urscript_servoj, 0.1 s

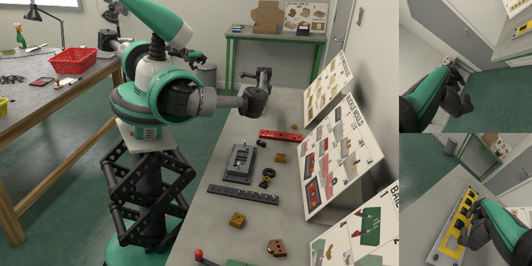R joints 86 10 -80 65 74 -54 3, 610 97 34, 0 0 -100, 62 78 0, 13, tips 17 27 106, 18 67 108, 7 44 74, -10 40 66, -21 39 59. L joints 79 117 -80 133 38 -34 51, 442 468 128, 37 24 -90, -92 -4 -39, 14, tips 17 -27 106, 17 -67 108, 6 -44 74, -10 -40 66, -21 -39 60. Torso joints 221. Base. Camera -275 -1135 731, 35 79 -51, 91 -41 -1
servoj([1.5012, 0.1731, -1.3985, 1.1369, 1.2848, -0.9491, 0.0557]) # right
rq_move(220) # right
set_thumb([0.017, 0.027, 0.106]) # right
set_index([0.018, 0.067, 0.108]) # right
set_middle([0.007, 0.044, 0.074]) # right
set_ring([-0.010, 0.040, 0.066]) # right
set_little([-0.021, 0.039, 0.059]) # right
servoj([1.3855, 2.0441, -1.3894, 2.3197, 0.6619, -0.5899, 0.8925]) # left
rq_move(219) # left
set_thumb([0.017, -0.027, 0.106]) # left
set_index([0.017, -0.067, 0.108]) # left
set_middle([0.006, -0.044, 0.074]) # left
set_ring([-0.010, -0.040, 0.066]) # left
set_little([-0.021, -0.039, 0.060]) # left
set_torso([0.221])
set_base([0.000, 0.000, 0.0000])

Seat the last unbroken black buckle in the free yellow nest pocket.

servoj([1.5069, 0.1761, -1.3948, 1.1446, 1.2862, -0.9572, 0.0600]) # right
rq_move(200) # right
set_thumb([0.016, 0.020, 0.107]) # right
set_index([0.017, 0.073, 0.108]) # right
set_little([-0.022, 0.039, 0.058]) # right
rq_move(218) # left
